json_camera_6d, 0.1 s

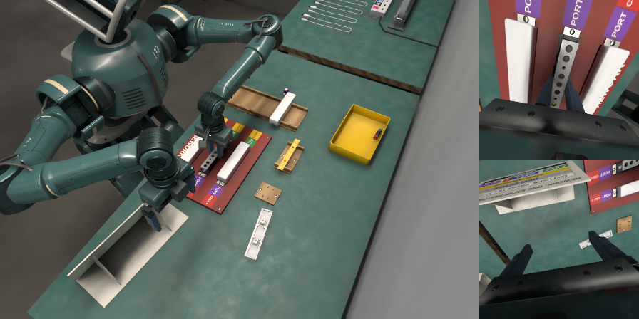R -149 107 787, 1 61 79, 56 -66 50, 110. L -79 -26 1132, 1 61 80, -87 -39 30, 24. Base. Camera 1682, -1 -61 -79
{"right": {"position": [-0.149, 0.107, 0.787], "rotation": [-0.826, -0.442, 0.350, 0.564, -0.659, 0.499], "gripper": 0.110}, "left": {"position": [-0.079, -0.026, 1.132], "rotation": [-0.489, 0.695, -0.526, -0.872, -0.386, 0.300], "gripper": 0.024}, "base": [0.000, 0.000, 0.000]}

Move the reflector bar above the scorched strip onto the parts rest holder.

{"right": {"position": [-0.149, 0.107, 0.787], "rotation": [-0.826, -0.442, 0.350, 0.564, -0.659, 0.499], "gripper": 0.110}, "left": {"position": [-0.079, -0.027, 1.130], "rotation": [-0.489, 0.695, -0.528, -0.872, -0.386, 0.301], "gripper": 0.018}, "base": [0.000, 0.000, 0.000]}
